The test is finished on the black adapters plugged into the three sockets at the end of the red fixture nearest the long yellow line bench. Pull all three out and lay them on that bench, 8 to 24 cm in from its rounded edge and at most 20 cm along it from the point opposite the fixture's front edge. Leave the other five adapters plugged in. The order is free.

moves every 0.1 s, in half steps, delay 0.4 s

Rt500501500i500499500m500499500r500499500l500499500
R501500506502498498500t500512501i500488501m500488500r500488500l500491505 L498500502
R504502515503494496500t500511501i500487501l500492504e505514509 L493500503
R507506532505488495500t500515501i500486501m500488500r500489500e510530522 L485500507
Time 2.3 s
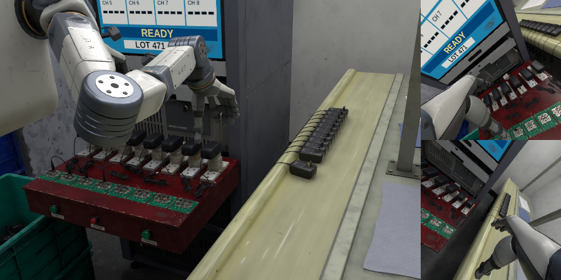C524 R495590467500600500544500590096t515488623i521606624m504606625r487607622l472604602e463546382 L430582529500600500457500409096t515512623i521394624m504394625r487393622l472396602e361532543

R512508551510482492500t500513500i500488500m500488500r500489500l501490504e515544533 L476500512
R513510567514476488500t500513500i500488500m500488500r500488500l500488502e523542541 L471500515
R515512578517472487500t500505500m500489500r500489500l500494501 L469500515
R515514578517472487500t500505500m500495500r500495500l500497500 L475500514
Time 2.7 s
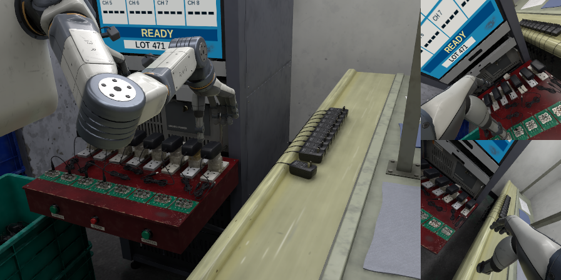C524 R495590469502600501541498591081t515498624i521594625m504596625r487596622l472596607e464547383 L429582530500600500457500410096t515512623i521394624m504394625r487393622l472396602e360532543

R515514580517472487500t500504500i500498500m500499500r500497500l500499500 L484500509
R513514575514470488500t501518498i500492499m500497499 L491500505
R510514569510466488500t500505500i500497500m500497500l500498500
R506512562506466489500t500497500i500502500m500499500
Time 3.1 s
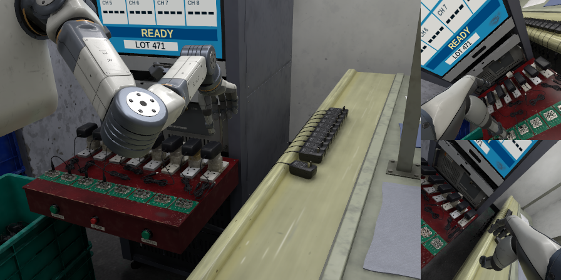C524 R498593485509599513522486596056t515510624i521581626m504582625r488583622l473585609e469555391 L423582533500600500457500410096t515512623i521394624m504394625r487393622l472396602e353532543

R504512558504466490500
R503512551502466490500i500503500e536494553
R502512547499466492500t500498500
R500512545497466491500
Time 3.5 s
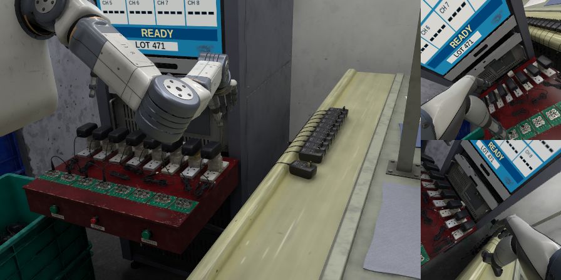C524 R500596501513596524497476597042t516521624i521576625m504579625r488581622l473583610e481553400 L421582534500600500457500410096t515512623i521394624m504394625r487393622l472396602e350531543

R499512542495466491500
R497512538495466491500
R496510538495466493500
R496510536493466493500
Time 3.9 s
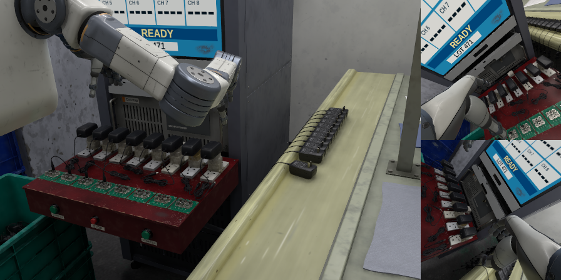C524 R500599513513595527470478593052t515513624i521580625m504580625r488581622l473583609e489552412 L421582534500600500457500410096t515512623i521394624m504394625r487393622l472396602e350531543

R496510536493466491500
R494510535493466491500
R494512535493468493500
R496512538493466493500
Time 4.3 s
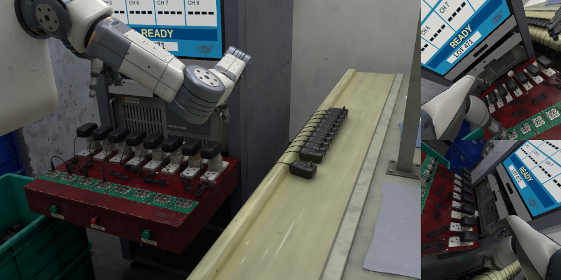C524 R499601522512596527446484582052t515513624i521580625m504580625r488581622l473583609e491556425 L421582534500600500457500410096t515512623i521394624m504394625r487393622l472396602e350531543

R496510536495466491500
R494514537495468491500
R494522537495472493500
R494526534495478495500
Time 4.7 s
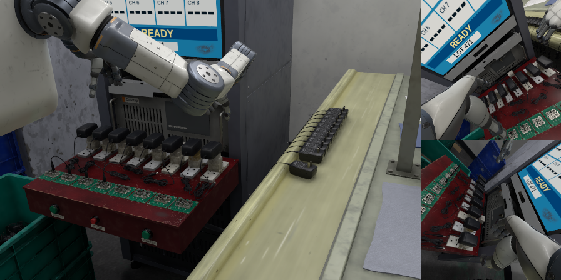C524 R498604530511596524425492566052t515513624i521580625m504580625r488581622l473583609e491558440 L421582534500600500457500410096t515512623i521394624m504394625r487393622l472396602e350531543

R494524521496488497500
R496518511
hold
R502502502502500498500
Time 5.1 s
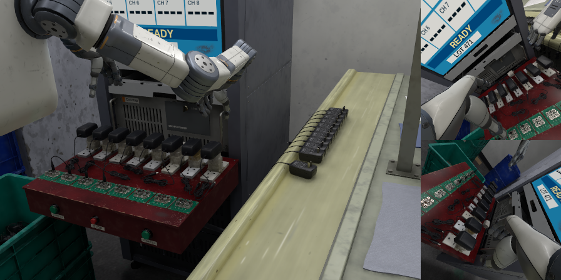C524 R496607538511597524412499547052t515513624i521580625m504580625r488581622l473583609e488556456 L421582534500600500457500410096t515512623i521394624m504394625r487393622l472396602e350531543

R502500500
R500500498500500500500
R500506498e502504498 L500506500e500504500
R500520500e502518500 L500520500e500518500
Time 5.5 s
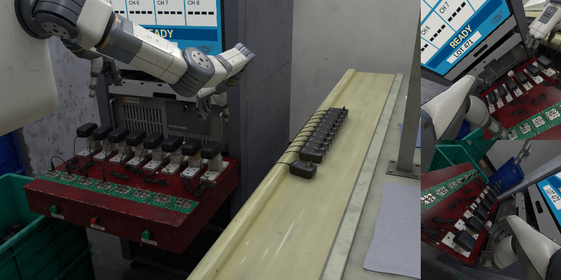C524 R495610540511597523410500543052t515513624i521580625m504580625r488581622l473583609e486555463 L421582534500600500457500410096t515512623i521394624m504394625r487393622l472396602e350531543

R500534500e500534502 L500536500e500534500
R500544502e498540502 L500544500e500542500
R500544500e500540502 L500544500e500542500
R500534500e502538498 L500536500e500538500
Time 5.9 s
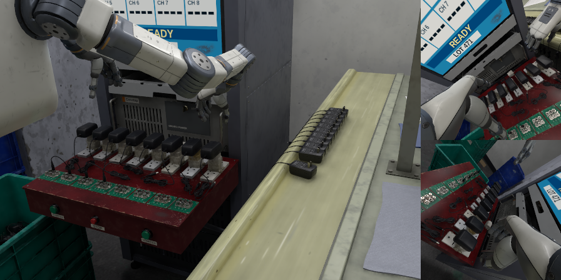C524 R495612540511597523410500543052t515513624i521580625m504580625r488581622l473583609e486556462 L421583534500600500457500410096t515512623i521394624m504394625r487393622l472396602e350531543

R500518500e502526498 L500518500e502524500
hold
hold
hold
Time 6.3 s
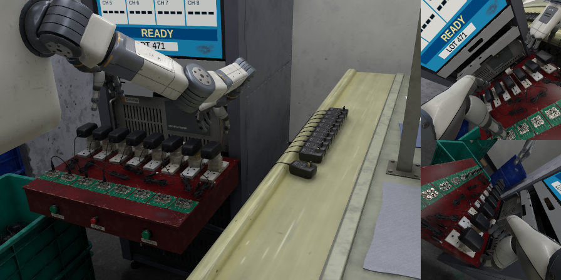C524 R495621540511597523410500543052t515513624i521580625m504580625r488581622l473583609e486564462 L421593534500600500457500409096t515512623i521394624m504394625r487393622l472396602e350540543

hold
R494512501500498500500
R489526502
R491544503500498500500
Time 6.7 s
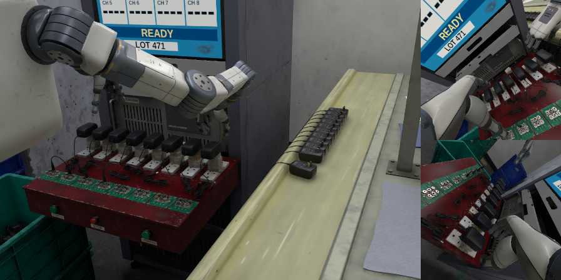C524 R495622540511597523410500543052t515513624i521580625m504580625r488581622l473583609e486567462 L421594534500600500457500410096t515512623i521394624m504394625r487393622l472396602e350543543

R496554501t500505500i500495500m500495500r500495500l500496500
R498550500
R500536500t500505500i500495500m500495500r500495500l500496500
R500518500t500504500i500495500m500495500r500495500l500496500
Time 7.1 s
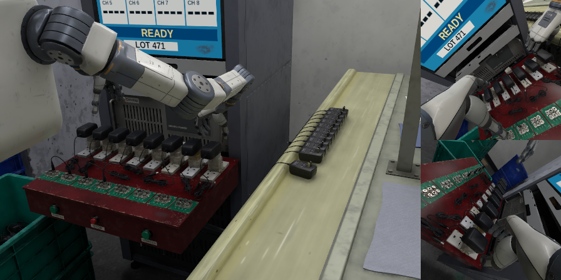C524 R494626541511597523409500542052t515513624i521580625m504580625r488581622l473583609e485568463 L421594534500600500457500410096t515512623i521394624m504394625r487393622l472396602e350543543

Rt500504500i500501500m500495500r500495500l500496500
Rt500504500i500501500m500498500r500495500l500496500
Rt500504500m500501500r500495500l500496500
Rt500504500r500495500l500496500
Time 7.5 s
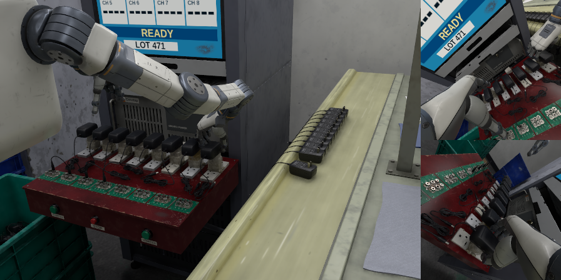C524 R493635541511597524409500542043t515518624i521576625m504576625r488576622l472579609e482570467 L421594534500600500457500410096t515512623i521394624m504394625r487393622l472396602e350543543

Rt500506499i500496499m500496499r500498500
Rt502521494i500487498m500491498r500496499
Rt502529491i499484497m500489497
R500500500t502527491r501495498
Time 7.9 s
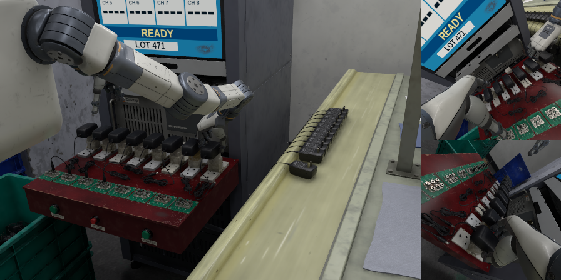C524 R493635541511597524409500542039t515522624i521576625m504575626r487571622l472574609e482570467 L421594534500600500457500410096t515512623i521394624m504394625r487393622l472396602e350543543

R500496500t502530490i499483496m500488497r501494498l500498500
R500492500t503533487i500481495m501487496
R500486500t504537485i500479495m501486496
R500480500t504539483i500478494m501485495
R500472500
R500464500m500486496
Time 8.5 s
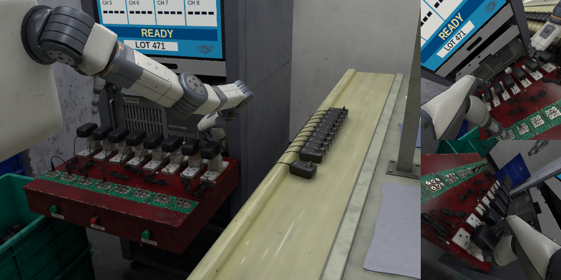C524 R493635541511597523409500542035t515524624i521574625m504574625r487570622l472571609e482570467 L421594534500600500457500410096t515512623i521394624m504394625r487393622l472396602e350543543

R498458502
R498464500
R500476500t502532488i499481496m500488497r500496499
R500480500t501527490i499484496m500490497r500497499
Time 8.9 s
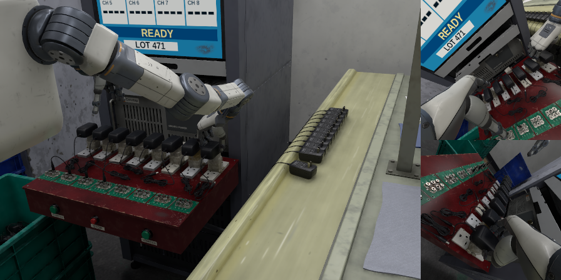C524 R493634541511597523409501542034t516525624i522574625m504574626r487570622l472570609e482570466 L421594534500600500457499410096t515512623i521394624m504394625r487393622l472396602e350543543

R500486500t502531488i499482495m500488496r500496499
Rt502535486i499479494m500487496
Rt503539483i499477494m500486496r501495499
hold
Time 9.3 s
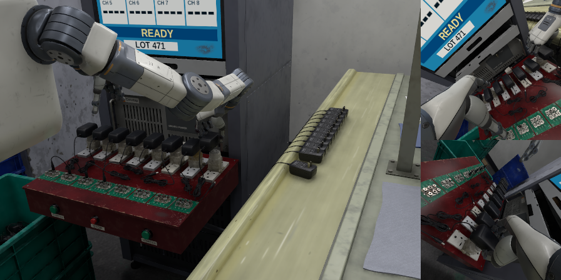C524 R493627541511597524409500542034t516525624i522574625m504574626r487569621l472570609e485569463 L421594534500600500457500410096t515512623i521394624m504394625r487393622l472396602e350543543

R498496500
R498486498t502539483
R499472494
R498446487500502500500
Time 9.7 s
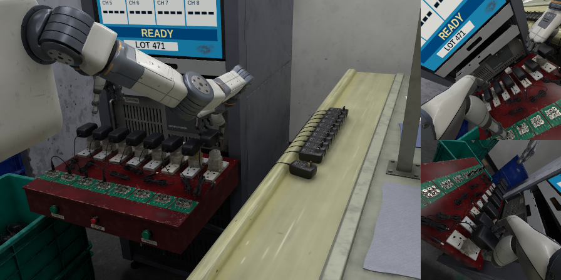C524 R493625541511597524409500542034t516525624i521574625m504573625r487569621l472570609e485568463 L421594534500600500457500410096t515512623i521394624m504394625r487393622l472396602e350543543

R499422482
R497406479500504500500
R498398477500504500500
R498392473500506500500e530466467
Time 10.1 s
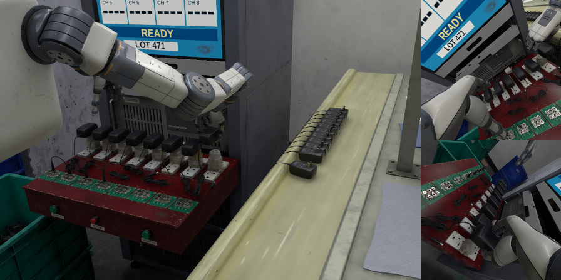C524 R493622540511597524409500542034t516525624i521574625m503574625r487569621l472570609e486568461 L421594534500600500457500410096t515512623i521394624m504394625r487393622l472396602e350543543

R499396469502508500500
R504402456502512498500
R508412444503518496500
R515428427503524496500
